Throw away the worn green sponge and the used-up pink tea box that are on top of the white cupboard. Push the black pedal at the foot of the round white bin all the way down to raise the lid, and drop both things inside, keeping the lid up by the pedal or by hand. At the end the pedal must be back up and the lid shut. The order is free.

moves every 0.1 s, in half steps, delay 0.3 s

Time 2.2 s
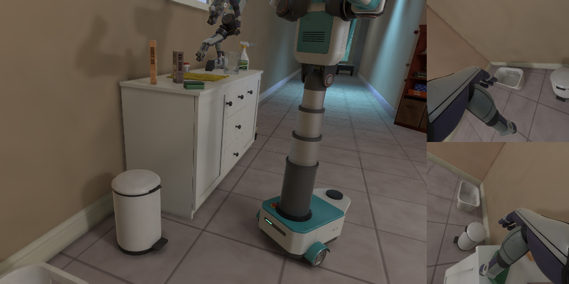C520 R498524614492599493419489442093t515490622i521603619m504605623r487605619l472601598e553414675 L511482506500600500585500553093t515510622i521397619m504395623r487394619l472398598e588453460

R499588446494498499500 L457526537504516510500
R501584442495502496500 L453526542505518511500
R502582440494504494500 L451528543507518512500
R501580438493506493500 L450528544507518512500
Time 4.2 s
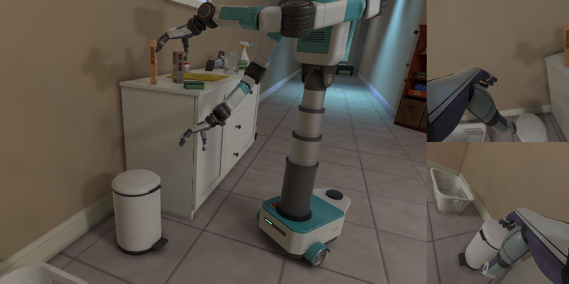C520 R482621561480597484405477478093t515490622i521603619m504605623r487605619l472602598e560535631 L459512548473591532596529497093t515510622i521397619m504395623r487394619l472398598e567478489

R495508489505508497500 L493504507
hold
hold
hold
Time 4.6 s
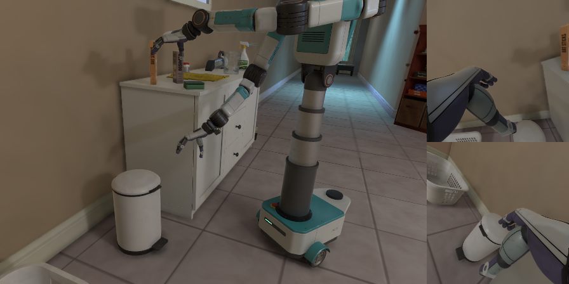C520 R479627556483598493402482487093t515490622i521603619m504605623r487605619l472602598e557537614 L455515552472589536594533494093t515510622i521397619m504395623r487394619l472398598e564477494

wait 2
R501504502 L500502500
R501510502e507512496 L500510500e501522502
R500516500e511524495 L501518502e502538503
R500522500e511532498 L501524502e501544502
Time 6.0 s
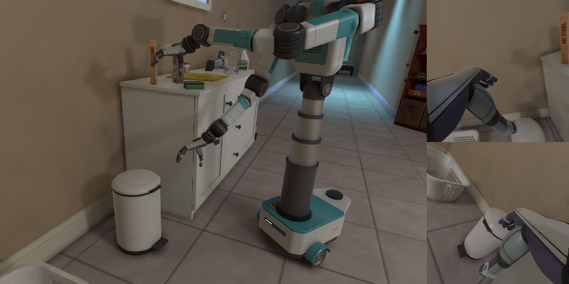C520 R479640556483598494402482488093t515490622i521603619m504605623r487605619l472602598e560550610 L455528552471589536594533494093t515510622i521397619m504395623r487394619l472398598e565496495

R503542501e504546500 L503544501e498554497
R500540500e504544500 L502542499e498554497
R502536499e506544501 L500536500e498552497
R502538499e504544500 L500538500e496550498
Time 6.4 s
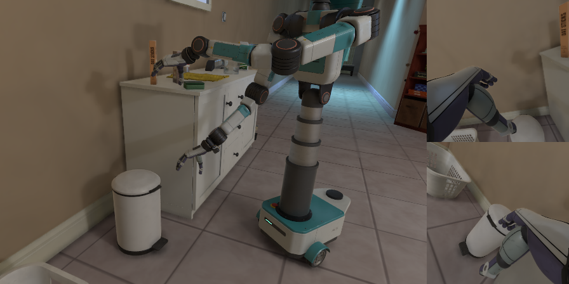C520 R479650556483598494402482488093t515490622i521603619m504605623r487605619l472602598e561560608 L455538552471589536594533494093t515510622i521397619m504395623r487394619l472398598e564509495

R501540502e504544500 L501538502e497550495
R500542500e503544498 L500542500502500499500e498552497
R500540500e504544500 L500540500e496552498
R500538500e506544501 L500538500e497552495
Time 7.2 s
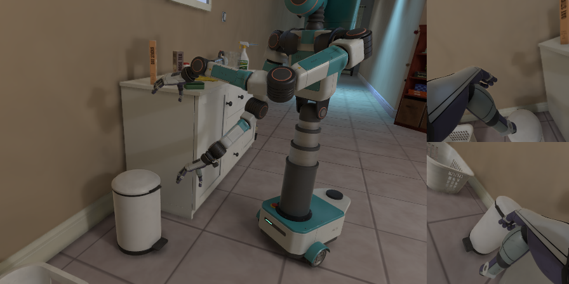C520 R479668556483598494402482488093t515490622i521603619m504605623r487605619l472602598e563580608 L455556552472589537594532494093t515510622i521397619m504395623r487394619l472398598e563532494

R502542499e505544497 L501542502e496556498
R500540500e504544500 L500540500e496554498
R500538500e503544501 L500538500e495552496
R500540500e505544497 L502542499e495554496
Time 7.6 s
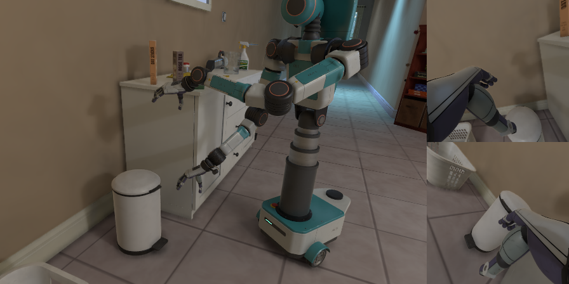C520 R480677557484598495402483487093t515490622i521603619m504605623r487605619l472602598e564590608 L455565552472589536594532494093t515510622i521397619m504395623r487394619l472398598e562543493

R500540500e505544497 L501542502e495554496
R500538500e504544500 L501540502e493554497
R501540502e504544500 L500538500e494554499
R501540502e503544498 L500538500e493554497
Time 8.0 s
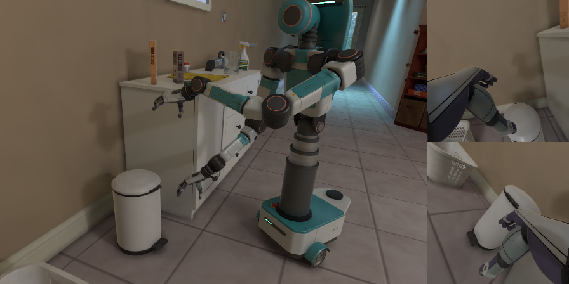C520 R480687557484599495402483487093t515490622i521603619m504605623r487605619l472602598e565600607 L455574552472589537594532494093t515510622i521397619m504395623r487394619l472398598e561555492

R500540500e505544497 L500540500e493554497
R500540500e504544495 L501540502e494556499
R500538500e503542498 L501538502e494554499
R499536498e505542497 L502538499e493552497
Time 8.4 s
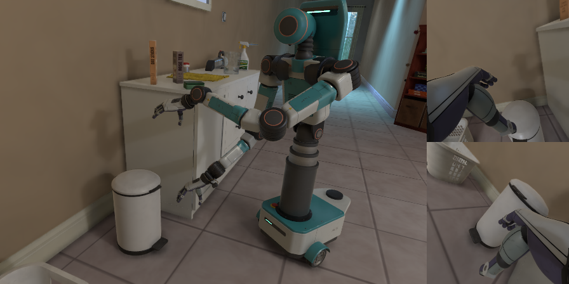C520 R480695557484598495402483487093t515490622i521603619m504605623r487605619l472602598e566609607 L455583552472589537594532494093t515510622i521397619m504395623r487394619l472398598e560567491

R500538500e505542497 L502538499e493554497
R500540500e505544497 L500540500e494556499
R500540500e507544496 L501540502e493556500
R502540499e507544496 L500538500e493556500
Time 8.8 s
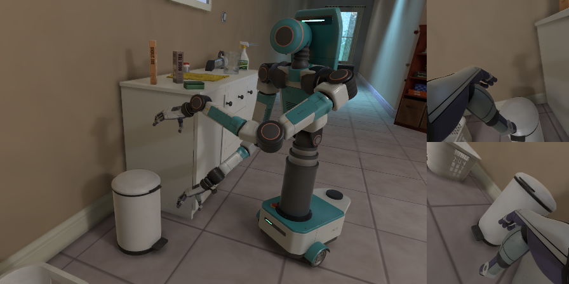C520 R480704557484598495402483487093t515490622i521603619m504605623r487605619l472602598e567619607 L455592552472589537594532494093t515510622i521397619m504395623r487394619l472398598e559579490

R500538500e507544496 L500538500e494556502
R497538499e506542491 L500540500e494558502
R499540498e506542491 L500538500e494558502
R499536498e507542493 L501536502e492556503
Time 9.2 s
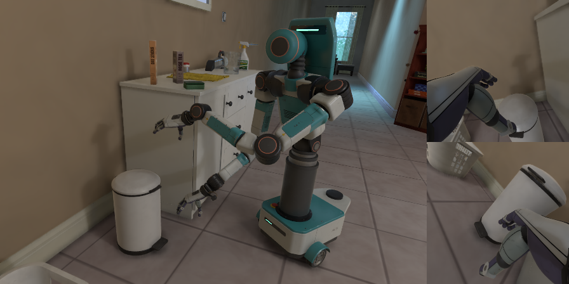C520 R480713557484599495402483487093t515490622i521603619m504605623r487605619l472602598e568628606 L455601552472589537594532494093t515510622i521397619m504395623r487394619l472398598e558592490

R500532500e510542496 L501532502e492556503
R500526500498500501500e510540501 L500524500e490552504
R500522500e508530497 L500518500498500501500e493542504
R497514499e508518490 L503512501e497528507
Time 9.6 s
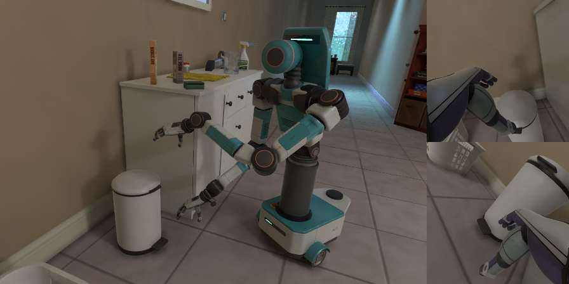C520 R479722556484598495402483487093t515490622i521603619m504605623r487605619l472602598e569638604 L455610552472589537594532494093t515510622i521397619m504395623r487394619l472398598e556604491

Re506510487 L503506501e503518508
R500502500 Le502510506
hold
hold
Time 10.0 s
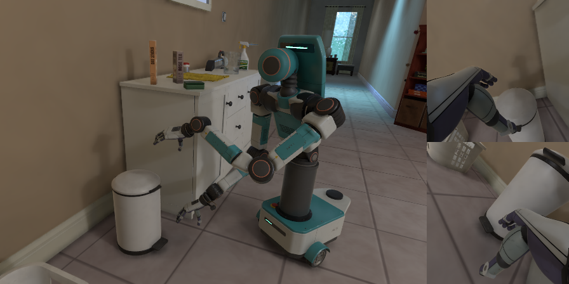C520 R479726556483598494402482488093t515490622i521603619m504605623r487605619l472602598e571644603 L455614552471589536594533494093t515510622i521397619m504395623r487394619l472398598e555613492

hold
R503510501e512506481 L500510500e505520516
R504526502e522520460 L500526500e506548536
R504540502e527534452 L500542500502500499500e506568543
R501536502e522536456 L500540500e503568543
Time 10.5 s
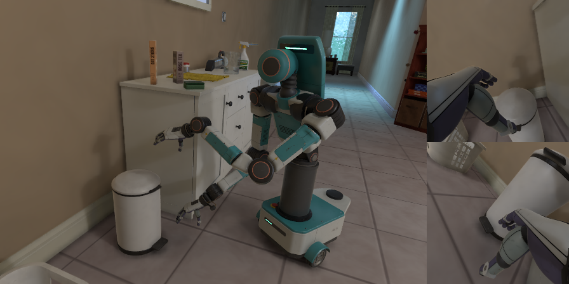C520 R479727556483598494402482488093t515490622i521603619m504605623r487605619l472602598e571645603 L455614552471589536594533494093t515510622i521397619m504395623r487394619l472398598e555615492

R496522498e515526460 L500522500e501550539
R493504497e510510468 L501500502498500501500e501524532
L501496502498500501500e502506518
Le503500505
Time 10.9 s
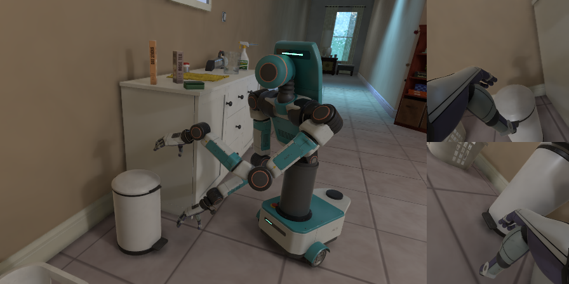C520 R480734557484598494402483487093t515490622i521603619m504605623r487605619l472602598e576651594 L455622552472589537595532494093t515510622i521397619m504395623r487394619l472398598e556627501

hold
hold
Ri501507497m500512497r499509496
Ri501506498m500513496
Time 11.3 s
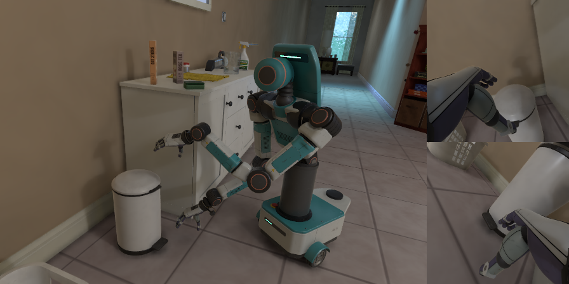C520 R479734556483598494402482488093t515490622i521603619m504605623r487605619l472602598e577652590 L455622552471589536594533494093t515510622i521397619m504395623r487394619l472398598e557630505

Ri501506498m500513496r499509496
Ri501506497m500513494r499508496
Ri501506497m500510495r499507496
Ri501506497m500508496
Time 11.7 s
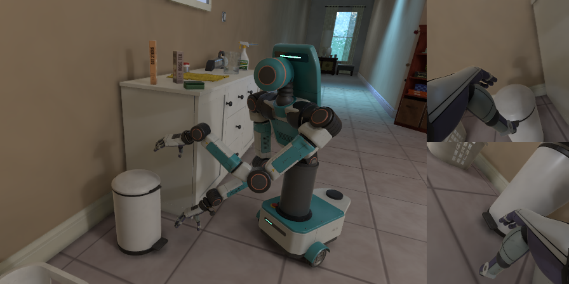C520 R479735556483598494402482488093t515490622i522609617m504616620r487613616l472602598e577652589 L455622552471589536594533494093t515510622i521397619m504395623r487394619l472398598e557630505

Ri501506497m500505498r499505497
Ri500506497r499505497
Ri500506496
Ri500505496r500504497
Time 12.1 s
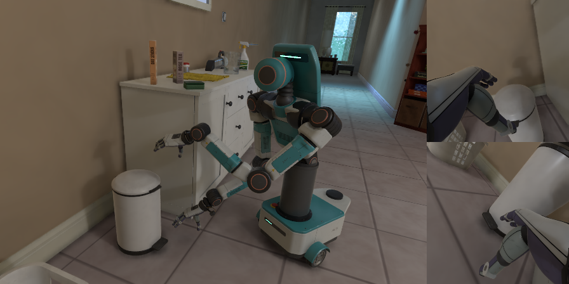C520 R479735556483598494402483488093t515490622i523615614m504627615r486621612l472602598e577652589 L455622552471589536594533494093t515510622i521397619m504395623r487394619l472398598e557630505

hold
hold
R492506498501498494500e478504518
R485512498503494486500e452506537
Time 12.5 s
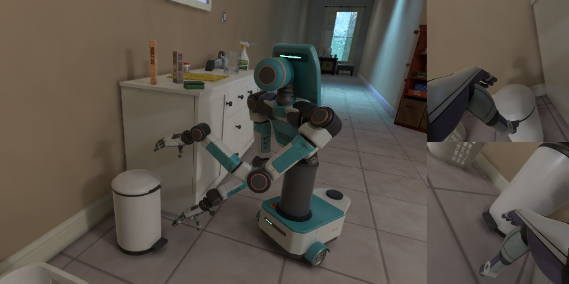C520 R479735556483598494402483488093t515490622i523622609m504630614r485626609l472602598e577652589 L455622552471589536594533494093t515510622i521397619m504395623r487394619l472398598e557630505

R477518498507492477500e430506542
R473524495508490471500e409504539
R469528496509488469500e394498534
R467528497509488469500e387488524
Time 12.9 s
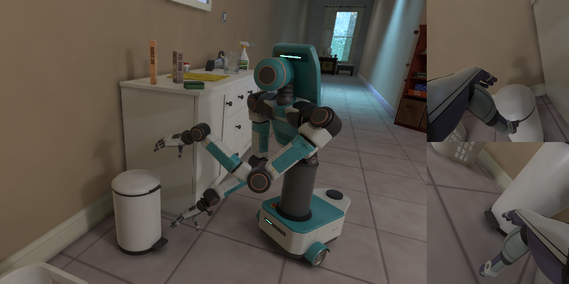C520 R477737556490599495402490485093t515490622i523623609m504630614r485627608l472602598e572653593 L455622552471589536594533494093t515510622i521397619m504395623r487394619l472398598e557630505

R471528499510490470500e393482506
R475528502507490474500
R483532499505494482500
R490536499504496491500
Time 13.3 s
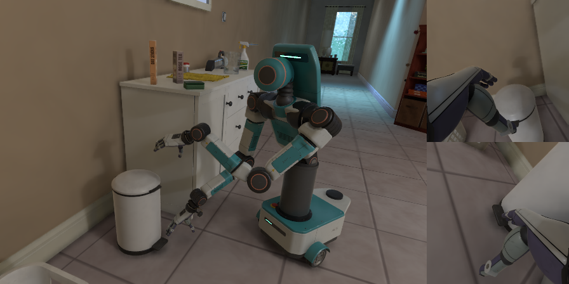C520 R471743555513599503404514477093t515490622i523623609m504630614r485627608l472602598e550652600 L455622552471589536594533494093t515510622i521397619m504395623r487394619l472398598e557630505

R499534498
R504530502
R508538502m501502499 L499502498
R509540504m501504498
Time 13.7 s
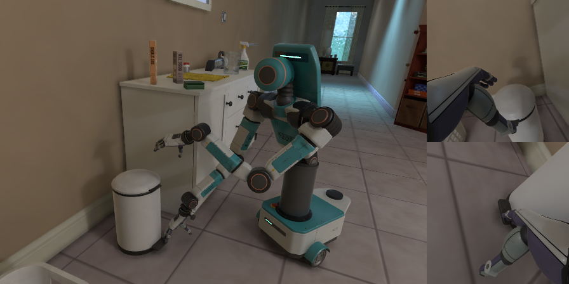C520 R468749555524597507407525473093t515490622i523623609m504630614r485627608l472602598e535649595 L455622552471589536594533494093t515510622i521397619m504395623r487394619l472398598e557630505

R509538504
R509532504
R508522502m501498502
R508512502m500494504
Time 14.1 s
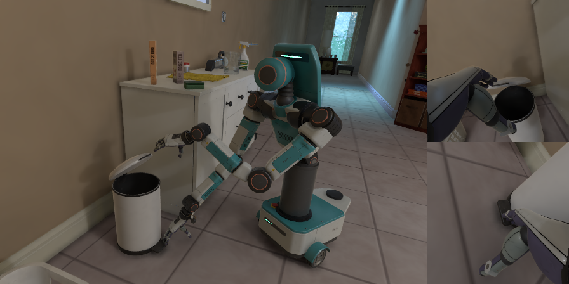C520 R468755555520598506406521473093t515490622i523623609m504631613r485627608l472602598e532647590 L455622552471589536594533494093t515510622i521397619m504395623r487394619l472398598e557630505

Rm500493505
Rm499492505
Rm499491506 L497500502
Rm499490506 L477504508498502504500e485486491
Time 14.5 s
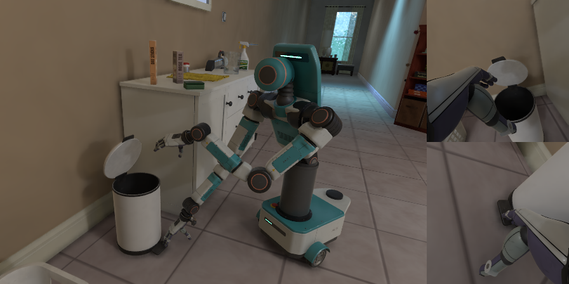C520 R467758555520598506406521473093t515490622i523623609m504632612r485627608l472602598e529646587 L455622552471589536594533494093t515510622i521397619m504395623r487394619l472398598e557630505

Rm499489506 L454510513496504505500e470468479
L434514518494506506500e454448472
Rm500490505 L422514523494506509500e446432475
L421514521494506509500e445426485
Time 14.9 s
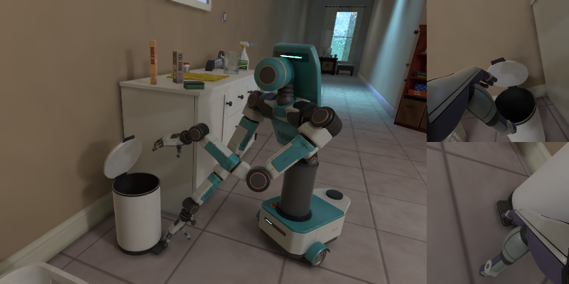C520 R467757555519598506406520473093t515490622i523623609m504631614r485627608l472602598e529646587 L453622553471589536594534493093t515510622i521397619m504395623r487394619l472398598e555629504

R515508505m501490505 L426514518495506508500e451426500
R513492506502502489500m501489506 L437512516495504508500e460434511
R513470509502504492500m501488506 L447508514497504507500e468442520
R507450507499504498500m500492504 L463506512499504506500e478456521
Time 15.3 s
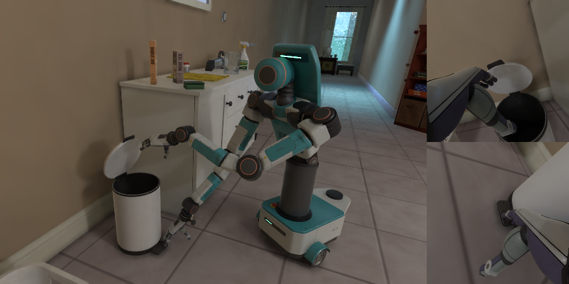C520 R467757555520598506406521472093t515490622i523623609m504631613r485627608l472602598e529646587 L435626558467589533591539486093t515510622i521397619m504395623r487394619l472398598e544615500

R503442505499504503500m499502499 L477502508498502504500e485470517
R504434507499506506500m498510495 L488502503e494486509
R505424511499510510500m498512493 Le498496504
R506410517498512515500m500508496
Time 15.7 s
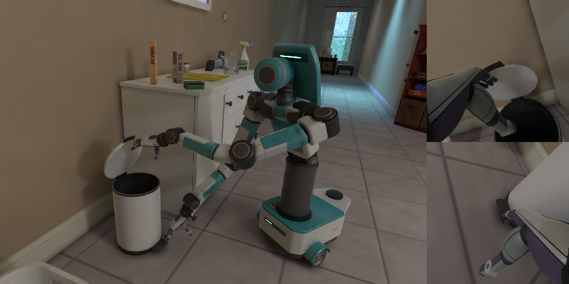C520 R469750557521598506406522475093t515490622i523623609m505620619r485627608l472602598e536649595 L425628560465588532589542483093t515510622i521397619m504395623r487394619l472398598e537602503

R508400521497514521500m501502499
R507394526498518527500m501499501e573500544
R506392529498520530500m500498501e560494550
R504392533499520532500e558492544
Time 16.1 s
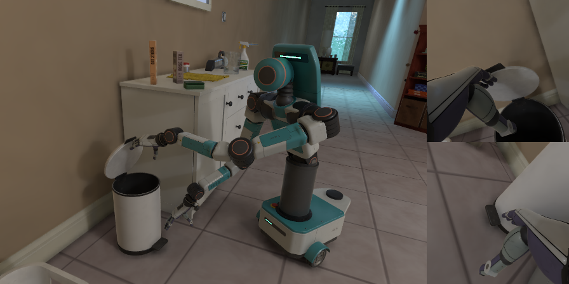C520 R469733559512599504403513481093t515490622i523623609m503632613r485627608l472602598e548651605 L424628560465588531589542482093t515510622i521397619m504395623r487394619l472398598e536600505

R504394533499520532500e559494529
R500394533500520533500e544490532
R493396533500518533500e533490526
R482396528498516534500e529496508
